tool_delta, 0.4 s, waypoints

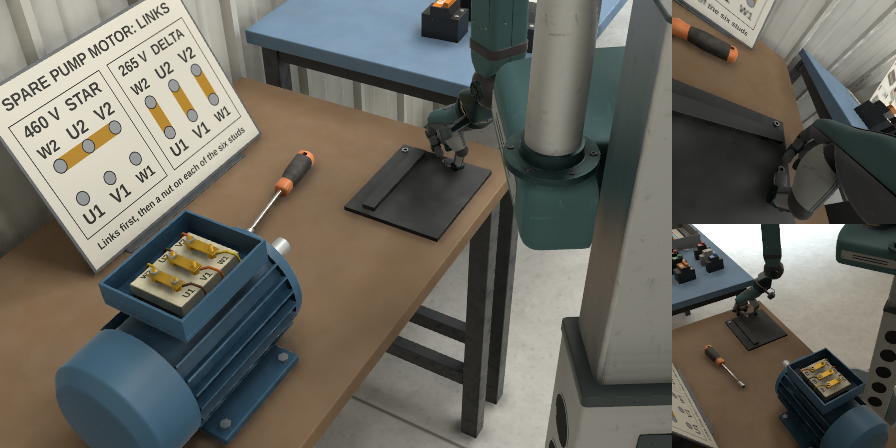R 133 862 1187, 0 100 0, -43 0 90, 7, tips 17 32 106, 18 63 108, 6 44 74. Base. Camera 868, -4 64 77, 100 6 0

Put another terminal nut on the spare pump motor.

R500500501500500501493t500503500i500493500m501500500 B500500500
